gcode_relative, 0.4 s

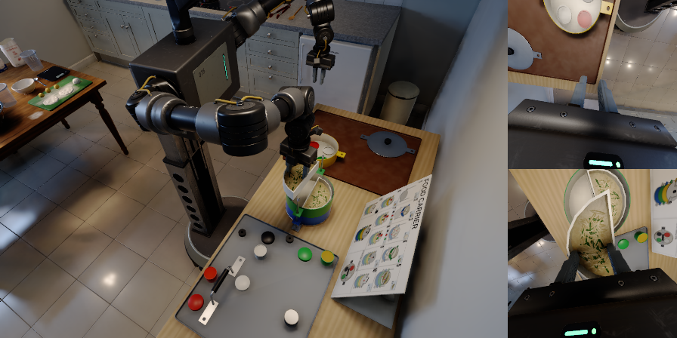R 485 -124 263, 0 -1 -100, 97 -22 0, 52. L 404 395 291, 0 1 -100, -99 15 0, 22. Base. Camera 669 -748 1013, -33 58 -75, 91 42 -7

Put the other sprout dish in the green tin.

T1 G91 G1 X-3.4 Y43.7 Z-8.8 A0.1 B0.0 C5.6 S54.8
